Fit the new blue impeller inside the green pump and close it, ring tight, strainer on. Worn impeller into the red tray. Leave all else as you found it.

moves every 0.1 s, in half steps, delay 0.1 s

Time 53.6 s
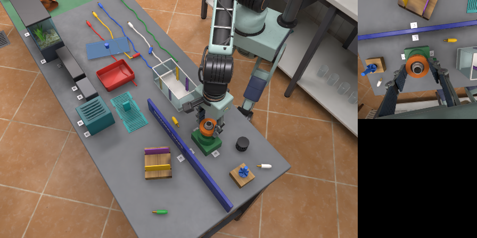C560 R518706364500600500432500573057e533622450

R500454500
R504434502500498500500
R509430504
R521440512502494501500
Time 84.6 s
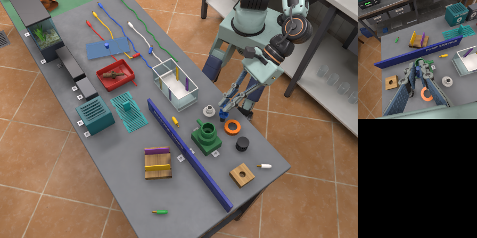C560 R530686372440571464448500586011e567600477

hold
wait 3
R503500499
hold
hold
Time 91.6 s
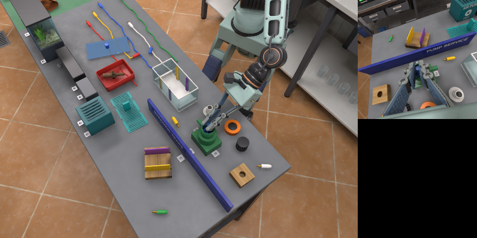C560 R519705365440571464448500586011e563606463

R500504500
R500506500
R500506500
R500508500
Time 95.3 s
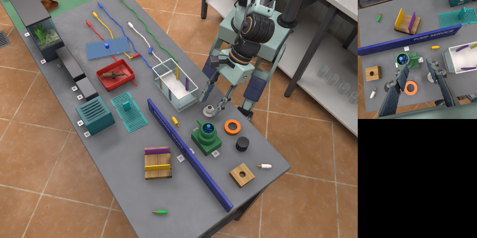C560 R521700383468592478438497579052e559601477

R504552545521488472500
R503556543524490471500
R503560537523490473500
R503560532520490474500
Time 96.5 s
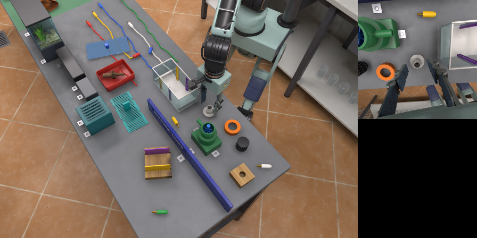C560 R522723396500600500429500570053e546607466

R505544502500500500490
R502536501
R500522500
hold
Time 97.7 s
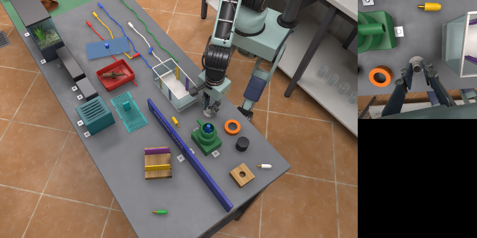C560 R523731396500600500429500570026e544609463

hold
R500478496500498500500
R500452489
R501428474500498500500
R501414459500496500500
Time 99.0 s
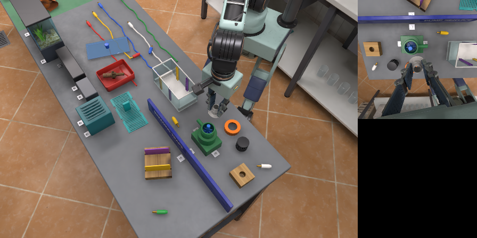C560 R524695372501600501424500565026e544613455

R501516494
hold
hold
hold
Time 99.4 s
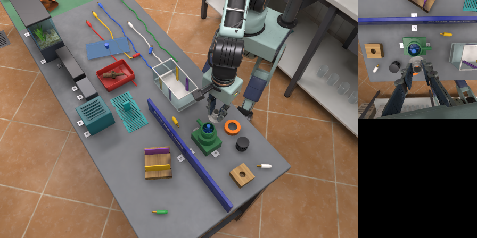C560 R524698371501600501424500565026e543614455

R494500493
R489500486
R484502482
R483502479
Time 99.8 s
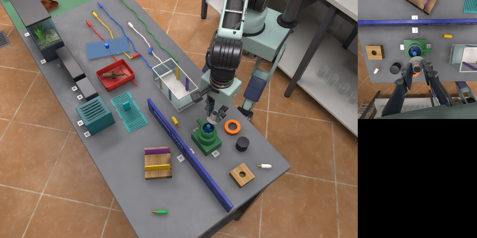C560 R522698369501600501424500565026e542616452

R483500479
R484500482
R489502486
R493506490
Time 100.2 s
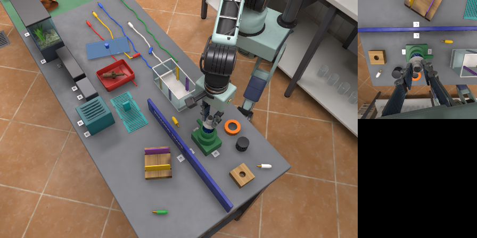C560 R519698365501600501424500566026e540619448

R498512495
R498518499
R499516502
R500512500
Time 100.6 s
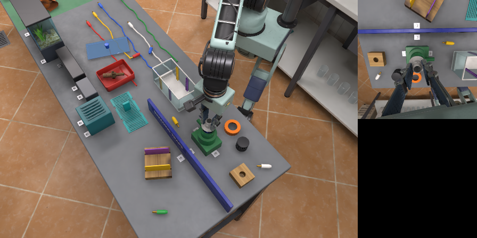C560 R518701364501600501424500565026e540620448

hold
hold
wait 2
R500502500
R499504502
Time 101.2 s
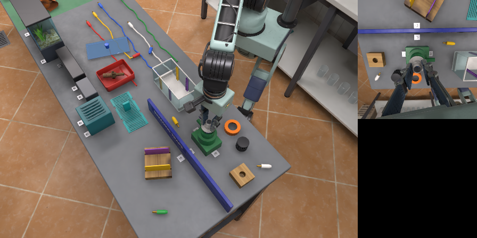C560 R518702364501600501424500565026e540620448

R499506502
R500506500
R500508500
R500508500
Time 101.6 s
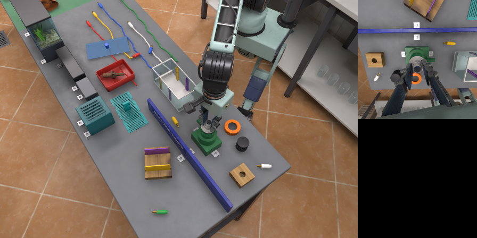C560 R518703365501600501424500565026e539620448

R498508499
R500508500
R500500500
hold
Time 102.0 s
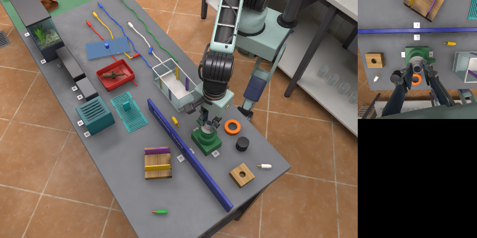C560 R518704365500600501424500565026e539620448

hold
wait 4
R500502500
R500504500
R500506500
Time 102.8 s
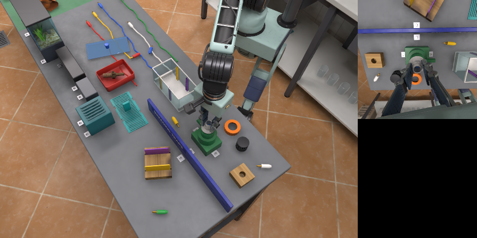C560 R518704365500600501424500566026e539620448

R500508500
hold
R500506500
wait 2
R501506498
hold
R498506499
hold
R497508501
hold
R498506504
hold
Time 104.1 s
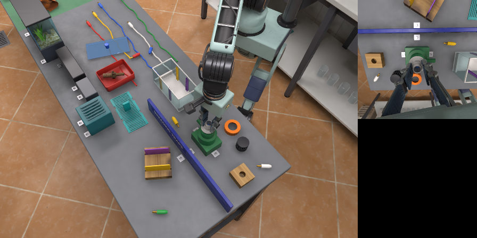C560 R518704365500600501424500565026e539620448

R500506504
R503506503
hold
R502508501
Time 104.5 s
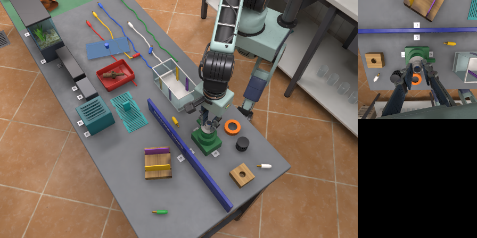C560 R518704365500600500424500565026e540620448

R503506499
hold
R502506496
R502506495
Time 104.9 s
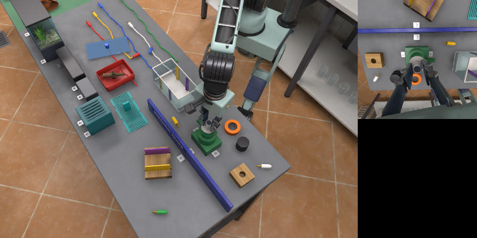C560 R519704365500600501424499566026e539620448

R500506496
R501502498
R500502500
R500502500
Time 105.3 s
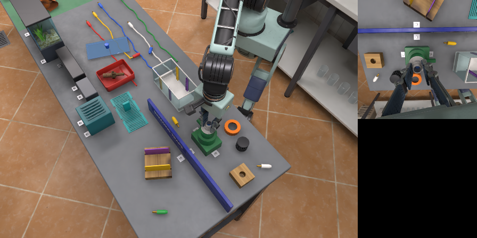C560 R518705365501600501424500566026e539620447

R500504500
R500504500
R500506500
R500506500
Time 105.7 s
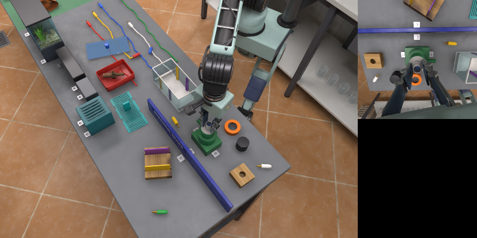C560 R518705365500600501424500565026e539620448

R500508500503500499500
hold
hold
hold
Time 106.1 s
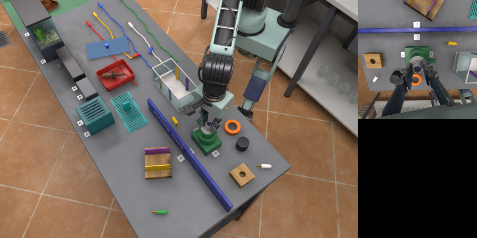C560 R518705365501600501424500566026e539621447

hold
R500508500500500500500
R500500500
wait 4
R500500500500500500520
hold
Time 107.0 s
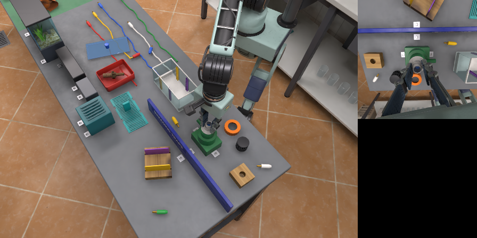C560 R518705365501600501424500566026e539621447

hold
hold
hold
hold
R500480500
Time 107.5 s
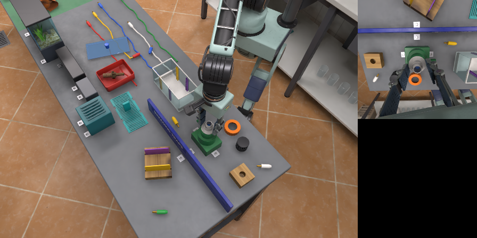C560 R518705365501600501424500566046e539621447

R500456500500500500504
R502436501
R505432502500498500509
R513446506500496500500
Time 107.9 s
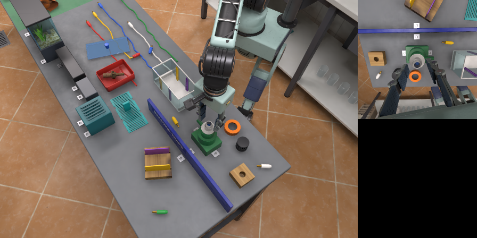C560 R519695365501600501424500565052e540619449

R521470512500496500508
R531504518500496500500
R540530522500494500515
R547556527500492500500
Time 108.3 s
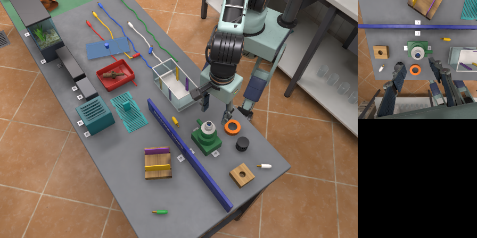C560 R524691368501600501422500563065e543615453

R549574528500492500515
R549584528500492500500
R548588526500492500500
R544586524498490499500
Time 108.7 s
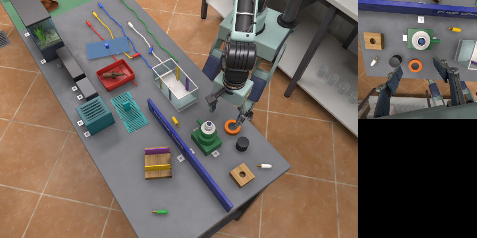C560 R535708374500600501419500558084e546612456

R538582523498492499500
R529564517500494500500
R521544512
R509520504
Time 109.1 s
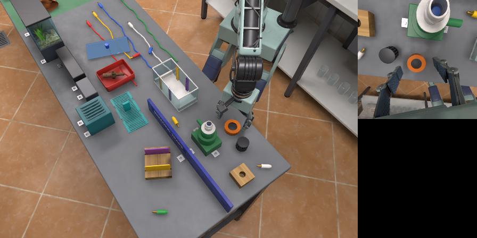C560 R542724378500600501415500553084e547613455

R503506503498500499500
R500500500
hold
R500502500500500500497
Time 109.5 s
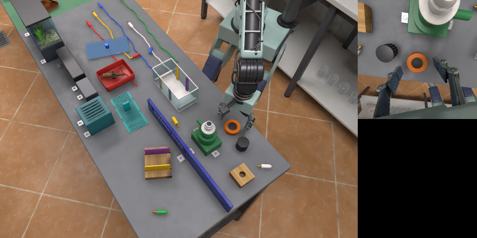C560 R543725378500600500415500553084e547613455

R500516500
R502532501500500500493
R502538501
R502534501
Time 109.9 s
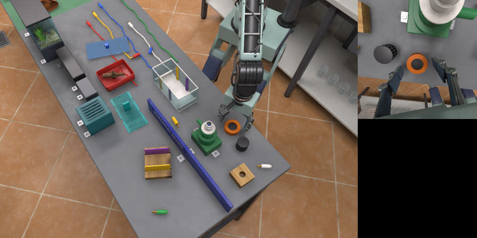C560 R543730378500600500415500553076e546614453

R500518500
R500506500
hold
R500500500500500500471
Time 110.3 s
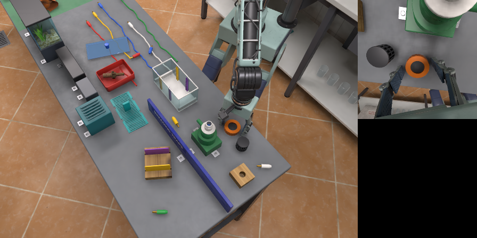C560 R543733378500600500415500553076e545615452

hold
hold
hold
hold
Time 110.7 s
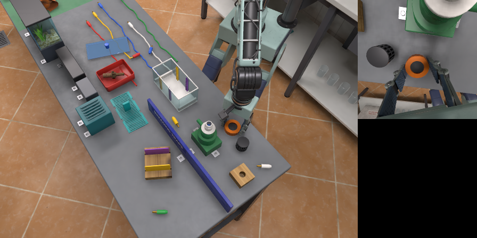C560 R543733378500600500415500553058e545615452

hold
hold
hold
R498480499
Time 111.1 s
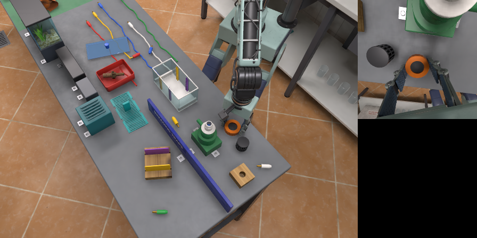C560 R543733378500600500415500553057e545615452

R496456498500502500500
R493430497500504500500
R486414492500506500500
R478406490502506501500
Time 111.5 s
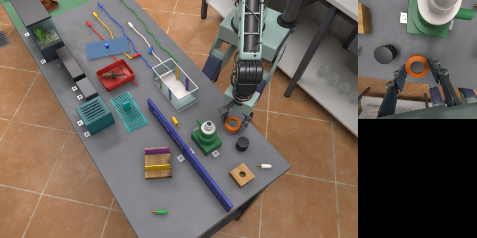C560 R542722378500600500417500555057e547611457

R474406490502508501500
R469410486500508500500
R463412484500508500500
R458416481500508500500
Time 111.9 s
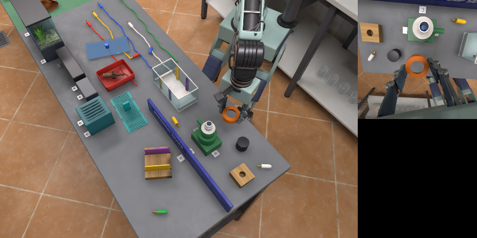C560 R536702375500600500420500560057e547610460

R455428482502506501500
R457452483502506501500
R463480484
R473510488500504500500
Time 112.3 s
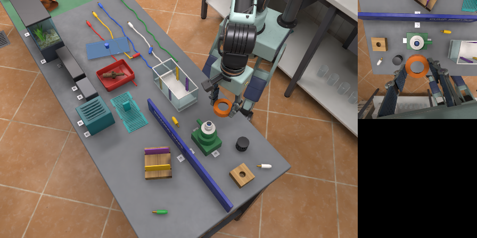C560 R527688372500600500423500564057e544612457

R480532491
R489542495500502500500
R495540498e501504494
R498524499
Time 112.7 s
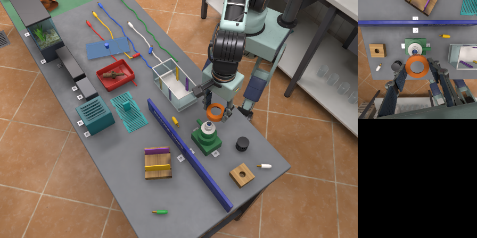C560 R523695370500600501424500565057e543614454

hold
hold
R491498491
R484500482
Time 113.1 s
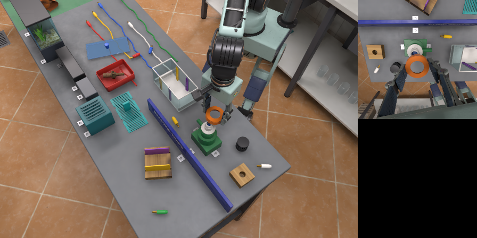C560 R523696370500600500424500565057e543615454

R482502477
R485502480
R489502486
R491506490
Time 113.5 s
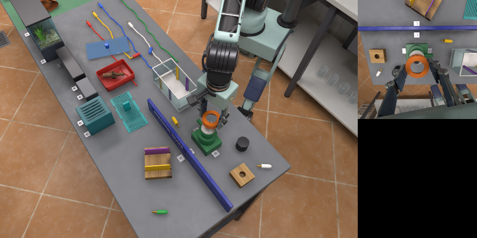C560 R519697365500600501424500565057e540618449

R496516494
R499522497
R500526500
R500526500
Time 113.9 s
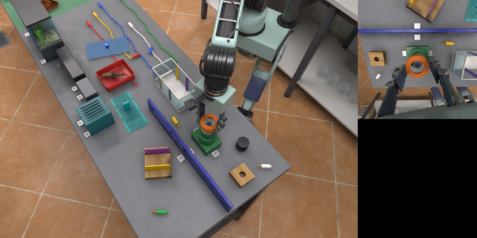C560 R519700364500600500424500565057e540620448

R500520500
R500512500
hold
hold
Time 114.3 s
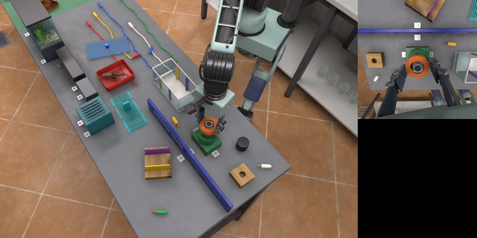C560 R519704364500600500424500565057e539620448

hold
R502500501
R499502502
R499504502
R499504502
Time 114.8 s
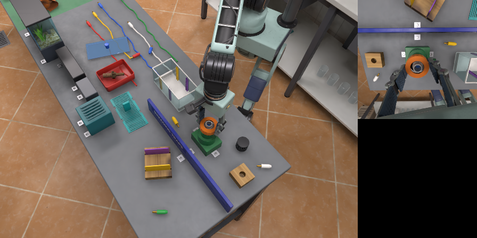C560 R519704365500600500424500565057e539620448

R500506500
R500506500
R500508500
R500508500
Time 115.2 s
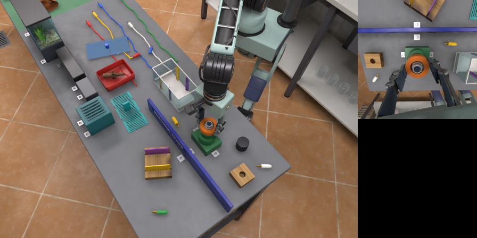C560 R519706365500600500424500565057e539620448

R500510500
R500510500
R500510500
R500508500
